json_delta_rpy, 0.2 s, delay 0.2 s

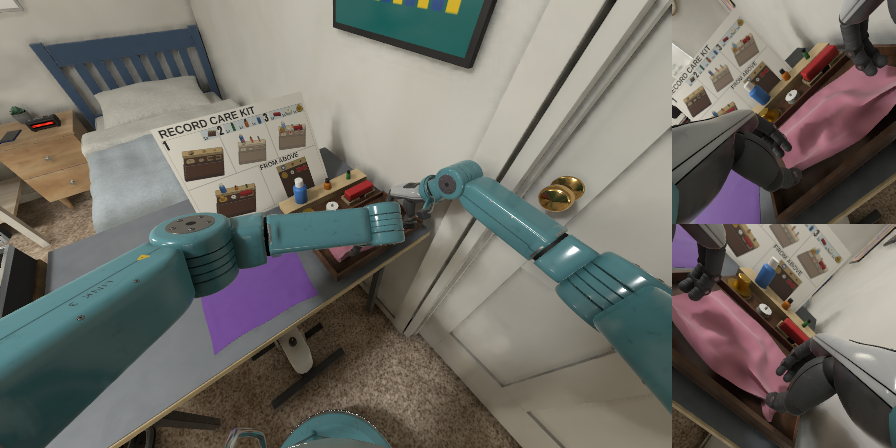R 627 -173 55, 2 0 -100, 81 58 2, 28, tips 15 25 125, 21 68 126, 4 68 125. L 523 -28 55, 1 1 -100, -82 -58 -1, 28, tips 15 -26 125, 21 -68 125, 4 -69 125. Base. Head 0 49. Camera 155 0 559, 66 0 -75, 0 -100 0

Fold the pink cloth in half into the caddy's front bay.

{"right": {"position": {"x": 0.1, "y": 0.2, "z": -0.6}, "rotation": {"roll": 0.2, "pitch": 0.0, "yaw": 0.0}}, "left": {"position": {"x": 0.0, "y": 0.0, "z": -0.6}}}
